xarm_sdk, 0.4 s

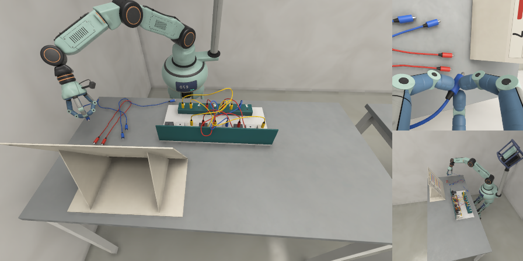R 501 -454 142, 44 21 -87, 77 -59 25, 10, tips 0 -14 132, 9 5 135, -12 10 133. Base. Camera 1130 -36 688, -67 6 -74, 11 99 -2
arm.set_servo_cartesian([501.1, -453.9, 142.0, 164.1, -25.2, 59.6])
arm.set_gripper_position(63)
arm.move_thumb(0.0, -13.8, 132.4)
arm.move_index(9.5, 5.2, 134.7)
arm.move_middle(-11.7, 9.6, 132.6)
base.move(0.0, 0.0, 0.0)

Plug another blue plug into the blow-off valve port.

arm.set_servo_cartesian([534.8, -528.2, 89.0, 160.4, -27.9, 40.7])
arm.set_gripper_position(0)
arm.move_thumb(0.0, -9.5, 129.9)
arm.move_index(8.0, 4.7, 133.1)
arm.move_middle(-6.3, 3.7, 128.1)
base.move(0.0, 0.2, 0.0)
